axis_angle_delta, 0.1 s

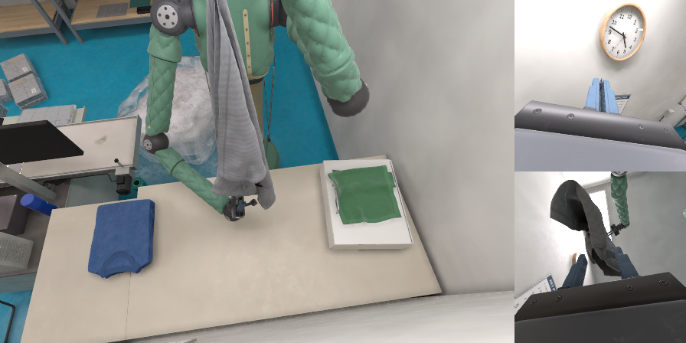R 744 -40 354, 5 28 96, -100 2 5, 50. L 758 -14 1150, 94 -35 0, -35 -94 0, 5. Base. Camera 1139 2 1313, -46 2 -89, 11 99 -3

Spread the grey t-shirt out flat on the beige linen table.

right position: 0.3 0.7 2.9; rotation: -0.94 0.27 0.21 0.1
left position: 0.0 0.0 0.0; rotation: -0.44 -0.88 0.16 0.1; gripper: 0.7
base: 0.0 0.0 0.0
